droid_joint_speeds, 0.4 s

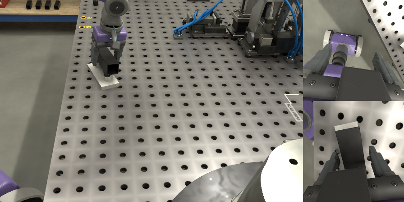R joints 37 28 -3 94 -2 54 -103, 390 -431 62, 3 26 -97, 90 -42 -8, 67. L joints -43 38 -7 81 -12 75 42, 422 -81 244, 0 0 -100, 0 -100 0, 94. Torso joints 213. Camera -263 -1125 616, 63 48 -61, 63 -77 5

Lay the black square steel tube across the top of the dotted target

[-0.01, -0.09, 0.00, -0.04, -0.01, 0.14, 0.01, 0.28, 0.00, 0.00, 0.00, 0.00, 0.00, 0.00, 0.00, 0.00, 0.000]
